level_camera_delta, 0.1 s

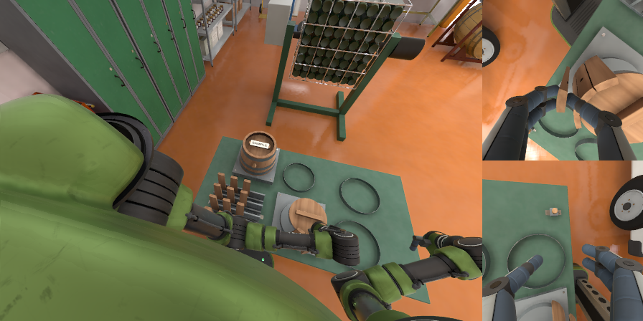R 693 739 -10, 11 94 -33, -26 -30 -92, 59, tips 0 -39 145, 12 37 146, -12 37 146. L 309 767 40, 11 97 -22, -22 24 95, 8, tips 0 12 145, 12 -13 147, -12 -13 146. Base. Camera 1004, 0 86 51, 100 0 0

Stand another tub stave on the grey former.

R500500500500500500501t500500500i500500500m500500500 L579506503502469502492t500488494i500511496m500510496 B500500500
